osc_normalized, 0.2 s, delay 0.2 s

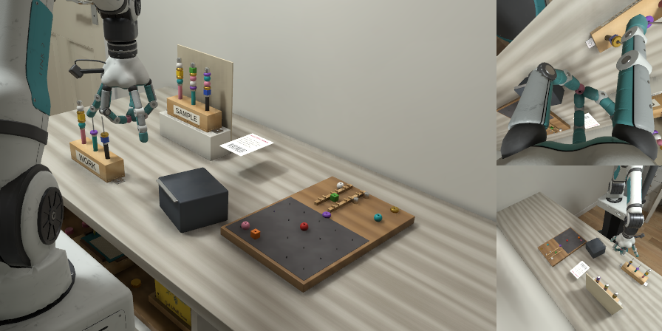R 475 378 166, 0 -1 -100, 100 6 0, 11, tips 0 -13 132, 97 -31 142, 9 12 132, -8 11 131, -89 -29 145. Base. Camera -111 -565 622, 64 62 -46, 71 -70 3

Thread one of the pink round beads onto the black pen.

[-0.035, 0.154, 0.000, 0.001, 0.002, -0.023, 1.00, 0.000, -0.010, 0.005, 0.000, 0.000, 0.000, 0.000, 0.000, 0.000, 0.000, 0.000, 0.000, 0.000, 0.000, 0.000, 0.000, 0.000, 0.000]
